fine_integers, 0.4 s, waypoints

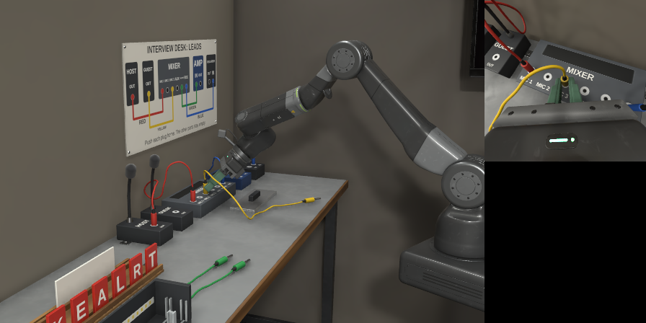R 761 259 865, 44 56 -71, 78 -62 0, 13. Base. Camera -568 1371 1342, 71 -67 -22, -69 -73 0
76051,25883,86516,-23670,-11395,-9814,1330,0,0,0

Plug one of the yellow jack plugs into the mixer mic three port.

75994,25836,86600,-23680,-11404,-9806,2730,-29,-2,-3
